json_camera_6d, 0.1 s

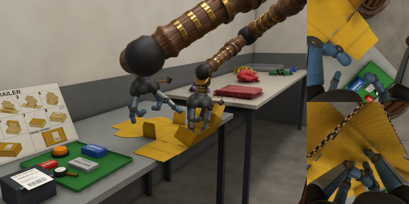R 212 133 1359, -11 99 7, -61 -2 -79, 0, tips 0 34 123, 31 6 189, -1 36 190, -31 4 190. L -11 70 1166, 20 98 9, 78 -10 -62, 195, tips 0 151 152, 34 0 132, 0 -97 179, -35 0 132. Base. Camera 1255, -2 -97 -23
{"right": {"position": [0.212, 0.133, 1.359], "rotation": [0.786, 0.131, -0.604, -0.607, -0.017, -0.795], "gripper": 0.000, "thumb": [0.000, 0.034, 0.123], "index": [0.031, 0.006, 0.189], "middle": [-0.001, 0.036, 0.190], "ring": [-0.031, 0.004, 0.190]}, "left": {"position": [-0.011, 0.070, 1.166], "rotation": [0.595, -0.194, 0.780, 0.779, -0.100, -0.620], "gripper": 0.195, "thumb": [0.000, 0.151, 0.152], "index": [0.034, 0.000, 0.132], "middle": [0.000, -0.097, 0.179], "ring": [-0.035, 0.000, 0.132]}, "base": [0.000, 0.000, 0.000]}

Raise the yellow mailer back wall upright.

{"right": {"position": [0.212, 0.142, 1.360], "rotation": [0.787, 0.123, -0.605, -0.608, -0.014, -0.794], "gripper": 0.000, "thumb": [0.000, 0.034, 0.122], "index": [0.032, 0.005, 0.189], "middle": [-0.001, 0.032, 0.190], "ring": [-0.032, 0.003, 0.190]}, "left": {"position": [-0.009, 0.072, 1.177], "rotation": [0.534, -0.304, 0.789, 0.791, -0.148, -0.593], "gripper": 0.195, "thumb": [0.000, 0.151, 0.152], "index": [0.034, 0.000, 0.132], "middle": [0.000, -0.097, 0.179], "ring": [-0.035, 0.000, 0.132]}, "base": [0.000, 0.000, 0.000]}
